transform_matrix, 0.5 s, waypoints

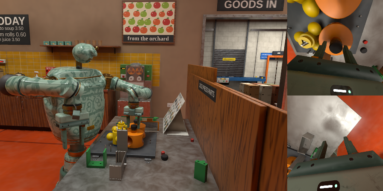R 521 -405 1100, 0 -1 -100, -25 -97 1, 54. L 422 99 1017, -1 1 -100, 95 32 0, 53. Base. Camera 1160 -867 1418, -56 81 -17, 82 57 2
right matrix: 0.967 -0.254 -0.002 0.521 -0.254 -0.967 -0.011 -0.405 0.001 0.011 -1.000 1.100; gripper: 0.054
left matrix: -0.323 0.946 -0.006 0.422 0.946 0.323 0.007 0.099 0.009 -0.004 -1.000 1.017; gripper: 0.053
base: 0.000 0.000 0.000

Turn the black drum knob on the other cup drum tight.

right matrix: 0.967 -0.254 -0.002 0.521 -0.254 -0.967 -0.010 -0.405 0.001 0.011 -1.000 1.100
left matrix: 0.250 0.968 -0.003 0.423 0.968 -0.250 0.011 0.099 0.010 -0.006 -1.000 1.017; gripper: 0.000
